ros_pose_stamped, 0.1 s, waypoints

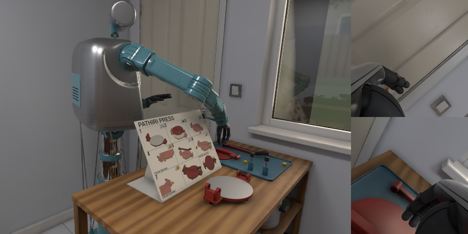R 516 -315 75, 0 7 -100, 97 24 1, 28, tips 15 26 125, 21 69 125, 4 69 125. L 388 74 273, 55 -82 17, -81 -57 -11, 96, tips 15 12 123, 21 -106 124, 4 -106 125. Base. Camera -412 -1190 466, 56 80 -21, 82 -56 4
right_pose: {position: {x: 0.5165, y: -0.3148, z: 0.0746}, orientation: {x: -0.617, y: -0.786, z: -0.026, w: 0.022}}
right_gripper: {position: 0.0280}
right_thumb: {thumb_x: 0.0152, thumb_y: 0.0255, thumb_z: 0.1245}
right_index: {index_x: 0.0211, index_y: 0.0685, index_z: 0.1255}
right_middle: {middle_x: 0.0042, middle_y: 0.0686, middle_z: 0.1251}
left_pose: {position: {x: 0.3884, y: 0.0741, z: 0.2729}, orientation: {x: 0.549, y: -0.335, z: 0.695, w: 0.320}}
left_gripper: {position: 0.0960}
left_thumb: {thumb_x: 0.0151, thumb_y: 0.0119, thumb_z: 0.1231}
left_index: {index_x: 0.0212, index_y: -0.1056, index_z: 0.1243}
left_middle: {middle_x: 0.0041, middle_y: -0.1061, middle_z: 0.1253}
base: {forward: 0.0000, left: 0.0000, turn_left: 0.000}

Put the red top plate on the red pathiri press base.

right_pose: {position: {x: 0.5099, y: -0.3157, z: 0.0685}, orientation: {x: -0.617, y: -0.786, z: -0.020, w: 0.029}}
right_gripper: {position: 0.0279}
right_thumb: {thumb_x: 0.0151, thumb_y: 0.0253, thumb_z: 0.1245}
right_middle: {middle_x: 0.0042, middle_y: 0.0677, middle_z: 0.1252}
left_pose: {position: {x: 0.3886, y: 0.0741, z: 0.2729}, orientation: {x: 0.549, y: -0.335, z: 0.695, w: 0.320}}
base: {forward: -0.0002, left: -0.0002, turn_left: 0.000}
